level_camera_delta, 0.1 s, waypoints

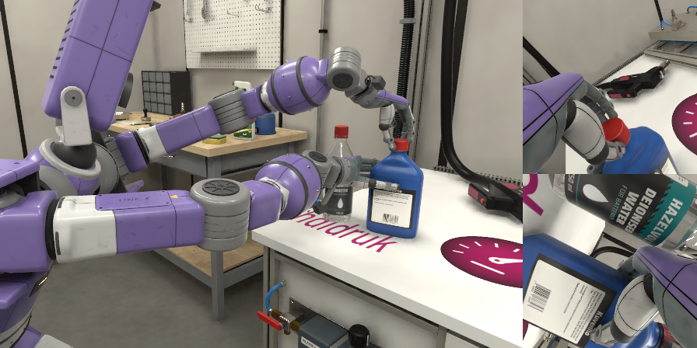R 305 267 907, 98 18 -9, 9 0 100, 57, tips 15 8 125, 21 81 125, 4 79 125, -13 79 122. L 316 167 900, 27 96 4, -80 25 -54, 32, tips 16 -22 124, 24 -70 125, 6 -69 126, -10 -41 61. Camera 393, 0 26 96, 100 0 0

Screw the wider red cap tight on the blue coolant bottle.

R500500500500499499485t501535493i500484498m500487497r500495499 L500499500513549505486t503468489i498516496m500516494r500500498
